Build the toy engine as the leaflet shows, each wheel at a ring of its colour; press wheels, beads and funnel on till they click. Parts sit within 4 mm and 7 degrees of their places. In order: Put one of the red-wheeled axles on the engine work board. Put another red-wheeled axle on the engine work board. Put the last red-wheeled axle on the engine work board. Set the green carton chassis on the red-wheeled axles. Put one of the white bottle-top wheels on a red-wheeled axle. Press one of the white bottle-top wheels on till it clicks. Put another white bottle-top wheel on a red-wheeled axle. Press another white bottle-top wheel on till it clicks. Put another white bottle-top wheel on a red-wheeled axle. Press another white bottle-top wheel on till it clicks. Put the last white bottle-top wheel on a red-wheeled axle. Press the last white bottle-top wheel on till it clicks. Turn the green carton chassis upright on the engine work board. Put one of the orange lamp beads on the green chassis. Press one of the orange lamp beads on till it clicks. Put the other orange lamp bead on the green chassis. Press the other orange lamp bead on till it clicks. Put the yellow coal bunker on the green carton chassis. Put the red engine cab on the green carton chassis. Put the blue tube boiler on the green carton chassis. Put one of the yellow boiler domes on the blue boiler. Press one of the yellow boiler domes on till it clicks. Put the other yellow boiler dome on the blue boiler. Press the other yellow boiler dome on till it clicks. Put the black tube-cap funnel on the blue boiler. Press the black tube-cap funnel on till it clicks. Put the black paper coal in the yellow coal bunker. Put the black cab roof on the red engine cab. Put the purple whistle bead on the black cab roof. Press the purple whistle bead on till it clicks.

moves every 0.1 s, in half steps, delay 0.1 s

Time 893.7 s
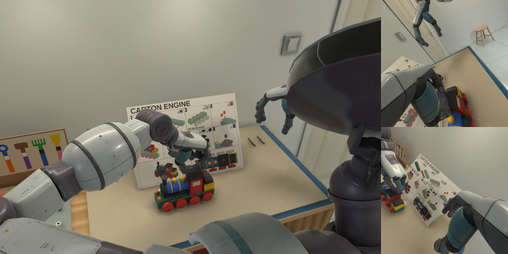C535 R573645466495600497434499575076t522510653i534606655m509606655e699615410 L504676438506600504418507443001t524459633i527430635m509445579e406628337

hold
hold
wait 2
L500502500
hold
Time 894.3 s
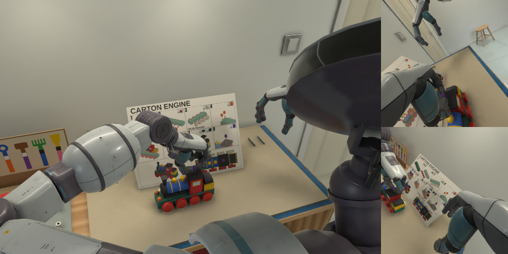C535 R573645466495600497434499575076t522510653i534606655m509606655e699615410 L504677438506600505418508443001t524459633i527430635m509445579e406629337

L500504500
L500506500
L500510500
L500510500
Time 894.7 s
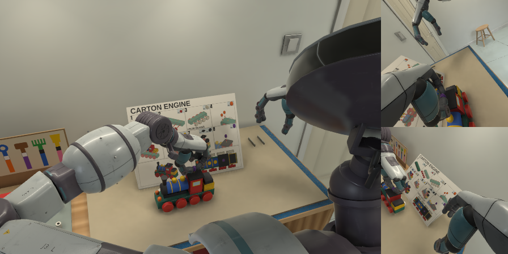C535 R573645466495600497434499575076t522510653i534606655m509606655e699615410 L504678438506600505418508443001t524459633i527430635m509445579e406630336

L500508500
hold
hold
hold
